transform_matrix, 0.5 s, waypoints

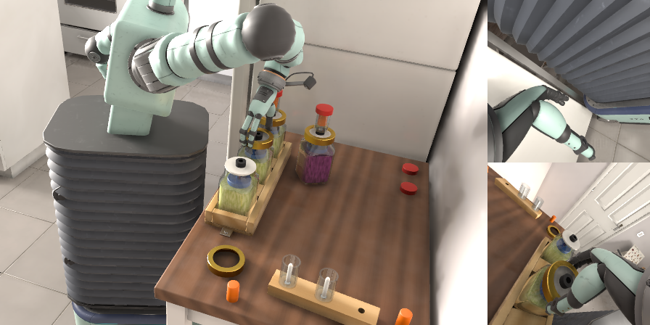R 310 -250 960, 0 -1 -100, -61 -79 1, 70, tips 13 -3 104, 18 80 105, 3 81 105. L 53 285 513, 0 0 -100, -65 76 0, 81, tips 13 10 103, 18 -89 104, 3 -89 105. Base. Camera 183 -1212 1521, 9 83 -55, 100 -5 8
right matrix: 0.792 -0.611 -0.001 0.310 -0.611 -0.792 -0.006 -0.250 0.003 0.006 -1.000 0.960; gripper: 0.070; thumb: 0.013 -0.003 0.104; index: 0.018 0.080 0.105; middle: 0.003 0.081 0.105
left matrix: -0.763 -0.646 0.000 0.053 -0.646 0.763 -0.002 0.285 0.001 -0.002 -1.000 0.513; gripper: 0.081; thumb: 0.013 0.010 0.103; index: 0.018 -0.089 0.104; middle: 0.003 -0.089 0.105
base: 0.000 0.000 0.000

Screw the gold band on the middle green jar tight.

right matrix: -0.082 -0.997 -0.005 0.308 -0.997 0.082 -0.005 -0.251 0.005 0.005 -1.000 0.959; gripper: 0.055; thumb: 0.014 0.012 0.105; index: 0.017 0.069 0.106; middle: 0.003 0.076 0.105
left matrix: -0.763 -0.646 0.001 0.053 -0.646 0.763 -0.003 0.285 0.001 -0.003 -1.000 0.513
